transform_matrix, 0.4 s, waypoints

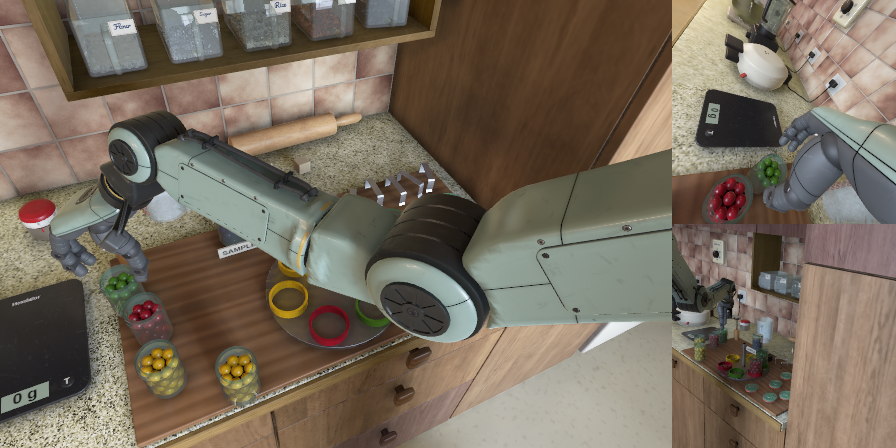R 698 402 117, 0 0 -100, 67 74 -1, 72, tips 20 10 148, 31 102 150, 8 102 150, -14 49 79. Base. Camera 185 336 654, 58 -38 -73, -51 -86 4
matrix: -0.744 0.668 -0.004 0.698 0.668 0.744 -0.005 0.402 0.000 -0.006 -1.000 0.117; gripper: 0.072; thumb: 0.020 0.010 0.148; index: 0.031 0.102 0.150; middle: 0.008 0.102 0.150; ring: -0.014 0.049 0.079
base: 0.000 0.000 0.000

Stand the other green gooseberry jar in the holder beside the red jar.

matrix: -0.744 0.668 -0.002 0.698 0.668 0.744 -0.002 0.402 0.000 -0.002 -1.000 0.103; gripper: 0.066; thumb: 0.020 0.015 0.148; index: 0.031 0.098 0.150; middle: 0.008 0.098 0.150
